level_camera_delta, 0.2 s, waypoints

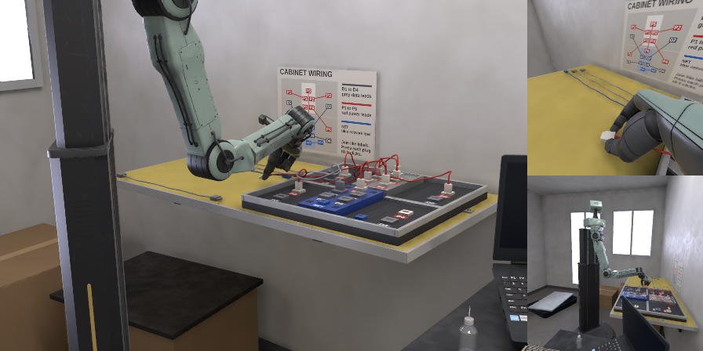R 4 487 1961, -49 86 16, 31 1 95, 4, tips 19 38 149, 21 71 150, 8 52 81, -14 49 72. Base. Camera 531, -1 24 97, 100 2 0

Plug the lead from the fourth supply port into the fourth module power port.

R517465482502495494496t502512497i502488496m500500496r500501498 B500500500
